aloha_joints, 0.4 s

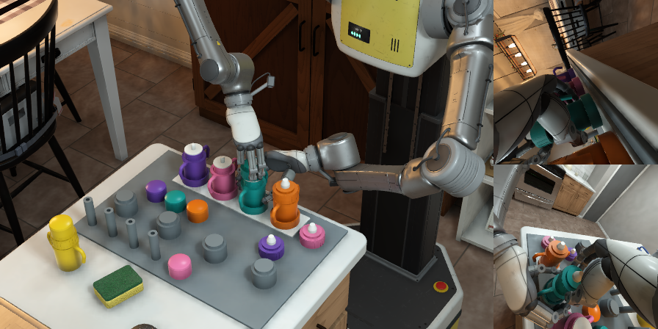R joints 108 50 -121 110 -112 17 -130, 546 -62 138, 0 0 -100, 64 77 0, 51, tips 13 16 134, 26 83 136, 6 83 135, -11 46 61. L joints 60 34 -108 109 -44 -54 38, 541 -63 54, 94 -12 -32, 12 99 0, 69, tips 12 -9 134, 25 -93 136, 7 -94 135, -11 -94 131. Torso joints 838. Base. Camera 1700 908 1366, -59 -51 -63, -63 77 -3
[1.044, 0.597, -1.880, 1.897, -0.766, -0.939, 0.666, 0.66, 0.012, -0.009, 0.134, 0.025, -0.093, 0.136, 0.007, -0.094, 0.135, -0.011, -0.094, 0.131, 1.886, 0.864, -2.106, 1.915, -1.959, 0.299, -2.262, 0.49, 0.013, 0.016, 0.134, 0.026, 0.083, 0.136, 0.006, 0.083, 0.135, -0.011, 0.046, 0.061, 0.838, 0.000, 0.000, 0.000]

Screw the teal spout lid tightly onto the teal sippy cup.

[1.044, 0.599, -1.879, 1.897, -0.766, -0.937, 0.667, 0.52, 0.013, -0.017, 0.134, 0.025, -0.085, 0.136, 0.007, -0.085, 0.135, -0.011, -0.085, 0.131, 1.858, 0.870, -2.070, 1.924, -2.011, 0.332, -2.231, 0.33, 0.019, 0.069, 0.114, 0.023, 0.056, 0.128, 0.006, 0.057, 0.126, -0.011, 0.046, 0.061, 0.838, 0.000, 0.000, 0.000]
